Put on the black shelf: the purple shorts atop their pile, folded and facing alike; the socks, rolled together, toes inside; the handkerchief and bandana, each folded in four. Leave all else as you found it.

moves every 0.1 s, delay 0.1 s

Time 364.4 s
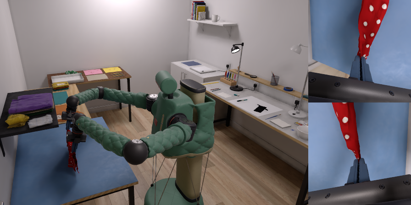C524 R340723639472595487413469460002e378698767 L372723569472595488587531540002e481665491

R496515497497500506500 L496516497498500506500
R507518502499500504500 L506518502499500503500
R515518506 L514518506
R518517507e504507508 L519517508
R519517507 L520516508
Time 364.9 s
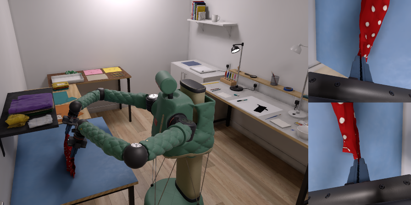C524 R339732639463591484417460462002e380703771 L371732569464592484583540538002e481670489

R519517508 L519517507
R519517508500500499500 L519518507500500500500e500508499
R520516508 L520517508
R520515508 L520515508
R521514508e505506509 L521515509
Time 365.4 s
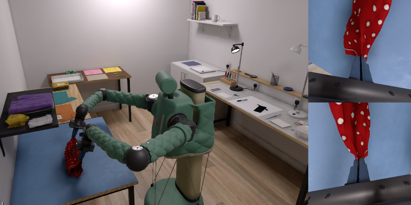C524 R349742643464592484417460462002e383706777 L381742573463592484583540538002e483673488

R521515508e505504509 L521516509
R520515508500500501500 L520515508500500501500
R520515508499500502500 L520515508499500502500
R521515508499499502500 L520515508499500503500
R520514509499500503500 L520515508499500502500
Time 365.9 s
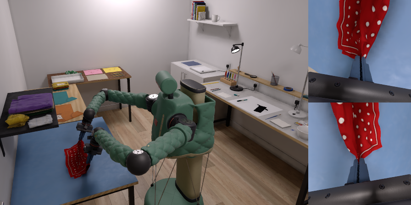C524 R360751648462591483417459462002e387709783 L392751578462591483583542538002e484677486

R520514508499500503500 L521515508499500502500
R521513508499500503500 L521513509499500503500e496508502
R521512509499500503500 L521513509499500503500
R522511509498500504500 L521511509498500504500
R521510508498500504500 L521510509498500505500
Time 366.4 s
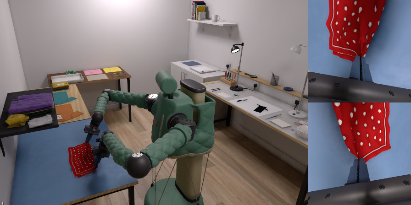C524 R370759653457588481420453463002e391712789 L402759583458589481580546537002e484681485

R518507507498500504500 L518507508498500504500
R513504505 L513504505499500503500
R508502503499500501500 L508502502
R503500500500500501500
L501499500
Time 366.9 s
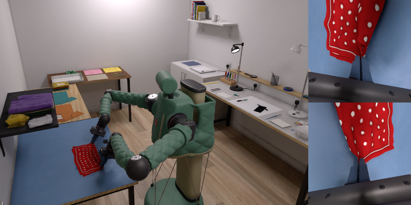C524 R378763657453585478422448465002e395715794 L410763587452585479577552536002e483685485

hold
R501498500
hold
R501498500500500500510 L501498499500500500510
R501497500500500500506 L501498499500500500506
R501496500500500499517 L502497500500500499517
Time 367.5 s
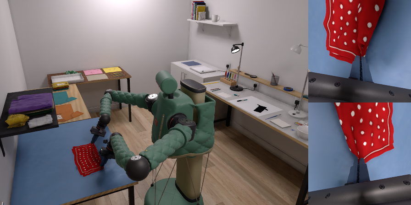C524 R378763657452585478423448464002e395715794 L410763587452585479577552536002e483685486

R502496500501500498500 L502496501500500498500
R502496500501500498520 L502495500501500498509
R502496500
L502497500
hold
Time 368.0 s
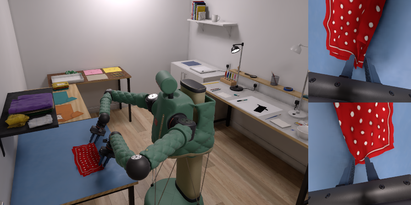C524 R378761657455587479421450464026e395714794 L411761587455587480579550536026e483684485

R502498500501500499500 L502499501500500499500
R505498501501500498500 L505500501501500498500e500498500
R508499502502500496500 L508499502502500496500
R511498504503500495500 L510498504503500494500
R512497504503500494500 L511497505503500494500
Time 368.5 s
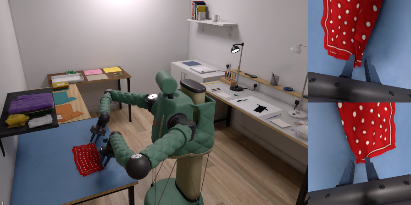C524 R380761658458588481420453463026e394714793 L412762587457588481580547537026e483683486

R511498504503500493500e498496499 L512498504503500494500
R511498504503500493500e497495496 L511498504503500493500
R510497504503500493500 L510498504503500493500
R508496503503500493500 L508496503503500493500
R505493501503500494500 L505492501503500494500
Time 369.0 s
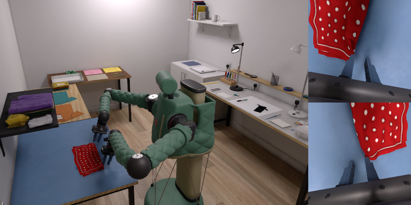C524 R385761660469594486415466461026e394712793 L418761590469594486585534539026e484683485

R502489500503500494500 L502489500503500494500
R500483499503500494500 L500484499503500494500
R498480498503500494500 L498481498503500494500
R497479498503500495500 L497479498502500495500e501490500
R497481498502500496500 L496481498502500496500e500491501
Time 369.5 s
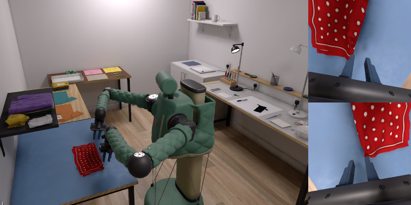C524 R386755660480598491411478459026e392709790 L418755590480598491589522541026e486680485

R497485498501500497500 L497485498501500497500
R498491498 L499491498501500498500
hold
R501497499
hold
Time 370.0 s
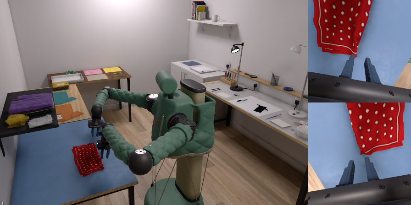C524 R384749659485599493410483459026e390706788 L416748589485599493590516541026e487676485

hold
R502497498500503499503 L498497499500503500503
R502495495501507498508 L495495497500506499508
R503492492501511498500 L492493496500510498500
R504490489500514497505 L489491496500513497505
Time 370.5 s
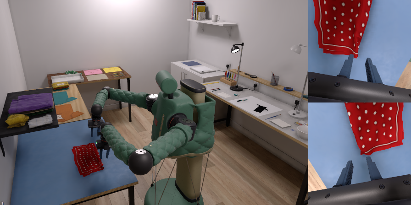C524 R384748659486599494408485463034e389706787 L415748589485599494592516537034e487676485

R504490489500515497500 L488490496501514496500
R504491489500514497505 L488490497501514496506
R504491488500515496500 L488491497500514497500
R505491488501515496505 L487491497500514497505e492499505
R505491488501515497500 L487492498500515497500e492498505
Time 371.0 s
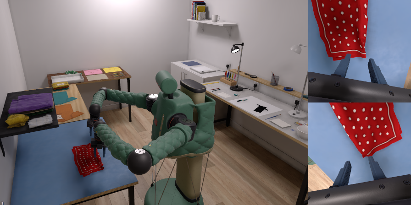C524 R386743653491600497401491489044e384705778 L408743587491600498599509513045e485676486

R505492488500515497506 L488493499500514497505
R504493487500515496500 L488493499500514497500
R505494487500515496505 L487494499501514497505
R505496487500515497500e492500484 L487496498501514497500
R505497486500515497500e492499484 L487497499500515497500e487505507
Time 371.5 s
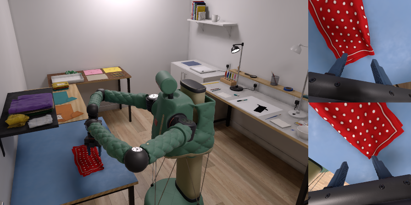C524 R388740646497600500401497517060e379704770 L401740586497600500599503486060e481675488

R505497486500514498500 L487498501500515498500e486503508
R505498487500514499500 L486498502500515500500
R505500487500515500500 L486501503500515500500
R504498486500515500500 L485498505500515500500
R505499485500515500500 L484498507500515501500
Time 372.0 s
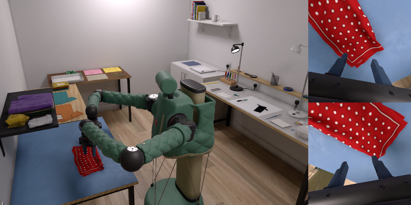C524 R390740639501600501410500544060e376704762 L392740587501600501591500459060e475676492

R505499485500515500500 L483498508500515501500
R505498485500515501500 L483499510500515500500e481504514
R505498486500515501500 L482499511500516500500e481505514
R505499486500515500500 L481499513500516501500e480505516
R505499485500514500500 L481499514500515501500
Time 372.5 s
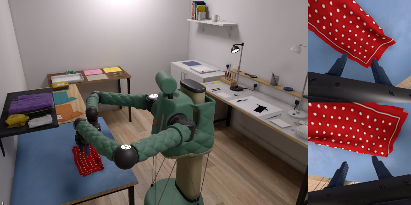C524 R392740632500600501426500567060e373703754 L383740592501600500576500435060e467677498

R505499484500514500500 L481498515500515501500
R505498484500515500500 L481498515500515500500
R505498485500515500500e496499483 L481498516500515500500
R505498486500514500500 L482498516500515501500
R505498488500511501500 L486498514500512501500
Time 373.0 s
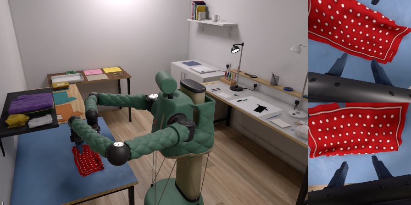C524 R393740623501600501447500585060e370703745 L371740600501600500554500416060e457678507

R504500490500508501500 L490501510501509500500
R502498494499504500500 L494498505
L499498501500501501500
R502498500500500500500
hold
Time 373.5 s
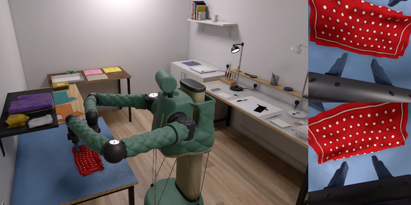C524 R395740619501600500458500591060e369703741 L366740604501600501542500409060e452679512

hold
hold
L501498499
hold
L501498499
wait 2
R501505500 L501504500
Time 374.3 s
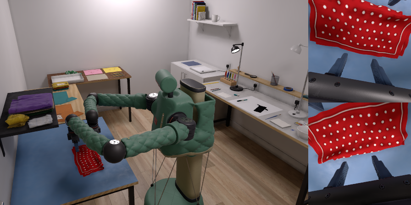C524 R395740620501600500458500591060e369702741 L366740604500600500542500409060e452679512

R501511500500499500500 L501511501500499500500
R501518501500498500500 L501519501500498500500
R501524501500498500500 L501524501500497500503
R501527500500498500500 L502527501e496517502
R501527500500497500500 L502527500500498500500e497516501
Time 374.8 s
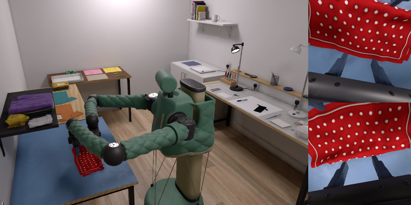C524 R395749620501600500456500590060e370707742 L366749605501600500545500410061e451683512

R501526500 L501526500500498500500e496518502
R502526500500499501500 L501525500e496519503
R502521500 L502520500e496516504
R501514500e501510499 L501514500e497513502
R501505499 L501504500
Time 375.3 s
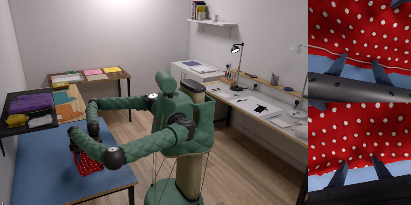C524 R395763620500600500454500589060e371715743 L366763605501600500546500411063e450690512

hold
hold
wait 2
R501499500
hold
R501499500
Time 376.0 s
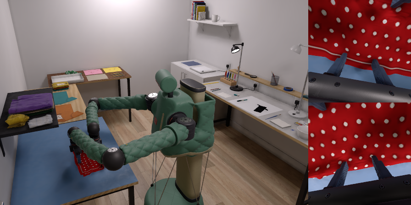C524 R395764620500600500454500589060e371715743 L366764605501600500546500411063e450691512

L501499500
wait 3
R501500500
L501500499
R501501500 L501502499
L501502500
R501500499 L501502500500500501497
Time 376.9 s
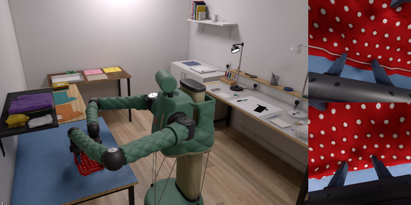C524 R395765620500600500454500589060e371715743 L366765605501600500546500411063e450691512

R501500499 L501502500500500500496
R501501499 L501502500500500500510
R501502500 L501502500500500500503
R501503500500500500490 L501502499500500500490
R501502500500500500490 L501502499500500500490
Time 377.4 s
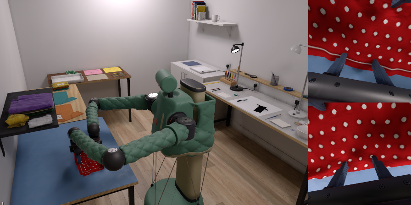C524 R395765620500600500454500589060e371715743 L366765605500600500546500411071e450692512

R501502500501500500490 L501502499500500500490
R501502500500500500497 L501502499500500500490
hold
R501502500500500500497 L502502500500500500490
R501502500501500500490 L502502500500500500490
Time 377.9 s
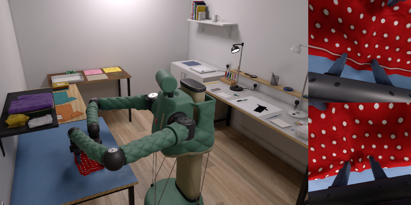C524 R395765620500600500454500589048e371716743 L366765605500600500546500411061e450692512

L501501500500500500495
R502501499500500500509
hold
R501501500 L502502499
hold
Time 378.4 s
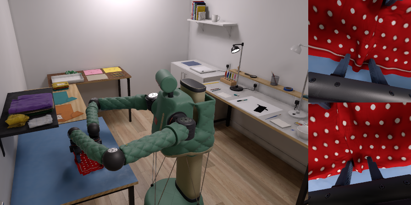C524 R395765620500600500454500589039e371716743 L366765605500600500546500411047e450692512

hold
hold
R501502500500500500490 L501501500500500500490
R501502500500500500490 L501502500500500500490
R501501500501500500490 L501502499500500500495
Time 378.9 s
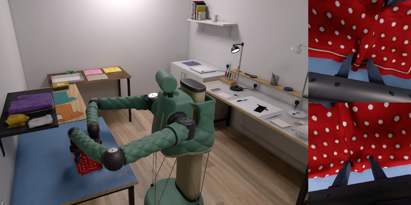C524 R395765620500600500454500589041e371716743 L366765605500600500546500411037e450692512

R501502500501500500495
hold
hold
R501501500500500500490 L502502500500500500490
R501501500500500500490 L502502500500500500490
